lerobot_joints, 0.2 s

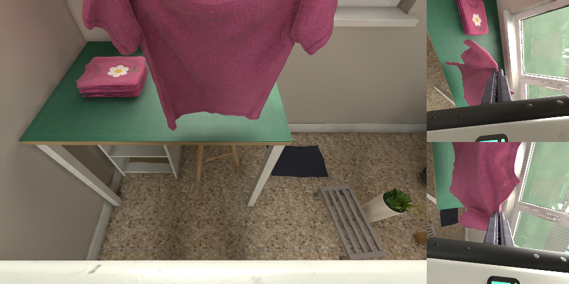R joints 129 38 -86 113 -99 91 -15, 507 -131 1233, 77 0 -64, 64 0 77, 2. L joints 116 36 -71 113 74 -102 -17, 507 133 1233, 77 1 -64, 64 0 77, 2. Torso joints 337. Base. Head 0 55. Camera 141 0 1295, 58 0 -82, 0 -100 0
{"right_j1.pos": 129.0, "right_j2.pos": 38.0, "right_j3.pos": -86.1, "right_j4.pos": 113.2, "right_j5.pos": -99.0, "right_j6.pos": 90.6, "right_j7.pos": -15.2, "right_grip.pos": 2, "left_j1.pos": 116.3, "left_j2.pos": 35.8, "left_j3.pos": -71.2, "left_j4.pos": 113.2, "left_j5.pos": 73.8, "left_j6.pos": -101.6, "left_j7.pos": -17.2, "left_grip.pos": 2, "t1.pos": 336.8, "forward.pos": 0.0, "left.pos": 0.0, "turn_left.pos": 0.0, "pan.pos": -0.1, "tilt.pos": 54.9}

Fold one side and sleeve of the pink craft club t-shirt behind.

{"right_j1.pos": 128.8, "right_j2.pos": 37.9, "right_j3.pos": -86.2, "right_j4.pos": 112.9, "right_j5.pos": -99.1, "right_j6.pos": 90.5, "right_j7.pos": -15.4, "right_grip.pos": 0, "left_j1.pos": 116.2, "left_j2.pos": 35.8, "left_j3.pos": -71.3, "left_j4.pos": 113.0, "left_j5.pos": 73.7, "left_j6.pos": -101.4, "left_j7.pos": -17.3, "left_grip.pos": 0, "t1.pos": 336.9, "forward.pos": -41.2, "left.pos": 0.0, "turn_left.pos": 0.0, "pan.pos": -0.1, "tilt.pos": 54.9}
